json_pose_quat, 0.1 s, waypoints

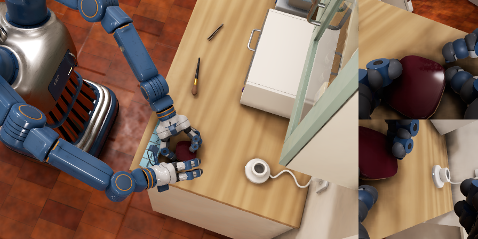R 759 -251 868, 66 63 -42, 59 -8 80, 91, tips 0 -57 116, 15 56 118, -15 56 118. L 735 -185 824, 64 -56 -53, -72 -68 -15, 56, tips 0 41 115, 15 -26 114, -16 -50 117. Camera 837 -574 2059, -11 36 -93, 95 32 1
{"right": {"position": [0.759, -0.251, 0.868], "rotation": [0.086, 0.509, 0.672, 0.531], "gripper": 0.091, "thumb": [0.000, -0.057, 0.116], "index": [0.015, 0.056, 0.118], "middle": [-0.015, 0.056, 0.118]}, "left": {"position": [0.735, -0.185, 0.824], "rotation": [0.130, 0.787, -0.379, 0.469], "gripper": 0.056, "thumb": [0.000, 0.041, 0.115], "index": [0.015, -0.026, 0.114], "middle": [-0.016, -0.050, 0.117]}}

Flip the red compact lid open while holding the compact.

{"right": {"position": [0.758, -0.248, 0.866], "rotation": [0.090, 0.511, 0.673, 0.527], "gripper": 0.090, "index": [0.015, 0.055, 0.117], "middle": [-0.015, 0.055, 0.117]}, "left": {"position": [0.735, -0.184, 0.820], "rotation": [0.130, 0.788, -0.380, 0.466], "gripper": 0.041, "thumb": [0.000, 0.024, 0.110], "index": [0.015, -0.027, 0.114], "middle": [-0.015, -0.024, 0.112]}}
